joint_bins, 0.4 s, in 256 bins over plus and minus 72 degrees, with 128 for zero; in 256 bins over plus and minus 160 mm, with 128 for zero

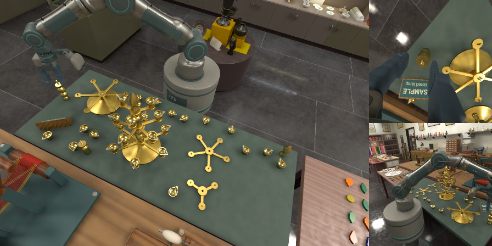R joints 43 49 68 0 62 -79, 536 -464 132, 0 0 -100, -59 81 0, 49. Torso joints 158. Base. Camera 869 425 878, -53 -26 -81, -54 83 9

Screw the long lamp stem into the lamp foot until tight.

128 134 130 128 120 128 138 128 128 128 128
